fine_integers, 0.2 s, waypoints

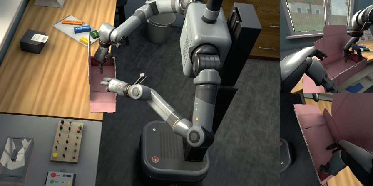R 494 -145 817, -39 -28 -88, 70 53 -48, 33, tips 20 25 124, 29 106 124, 6 44 75, -13 40 67. L 449 62 868, 14 -61 -78, -96 9 -25, 96, tips 17 13 122, 29 -102 125, 6 -104 125, -12 -40 101. Base. Camera 446 1206 2095, -8 -67 -74, -99 -1 11
49365,-14488,81744,-12601,-25443,6455,3305,2002,2514,12367,2904,10578,12356,560,4361,7540,-1311,4034,6683,44867,6191,86813,17347,-20797,8599,9600,1716,1286,12190,2864,-10187,12467,560,-10399,12512,-1237,-4024,10116,0,0,0

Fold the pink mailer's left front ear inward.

48927,-14863,78047,-12335,-25847,6181,3283,1992,2528,12367,2946,10768,12283,560,4360,7530,-1320,4074,6538,45544,6049,80995,17736,-20602,8707,7594,1721,-57,12353,2790,-9042,12495,560,-9308,12465,-1644,-9036,12140,4,0,7
